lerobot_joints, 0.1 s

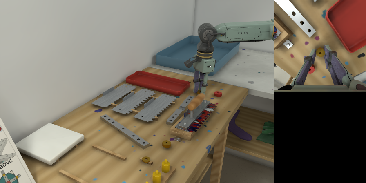R joints 68 107 -88 110 -73 86 -23, 679 -94 844, 0 0 -100, 90 -43 0, 25. Torso joints 577. Base. Camera 67 890 1366, 65 -63 -43, -70 -71 0
{"j1.pos": 68.3, "j2.pos": 107.4, "j3.pos": -88.0, "j4.pos": 109.8, "j5.pos": -73.0, "j6.pos": 85.7, "j7.pos": -23.5, "grip.pos": 21, "t1.pos": 577.3, "forward.pos": 0.0, "left.pos": 0.0, "turn_left.pos": 0.0}

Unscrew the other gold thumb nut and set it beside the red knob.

{"j1.pos": 68.1, "j2.pos": 107.3, "j3.pos": -88.2, "j4.pos": 109.4, "j5.pos": -72.8, "j6.pos": 85.9, "j7.pos": -23.6, "grip.pos": 35, "t1.pos": 577.2, "forward.pos": -0.2, "left.pos": 0.0, "turn_left.pos": 0.0}
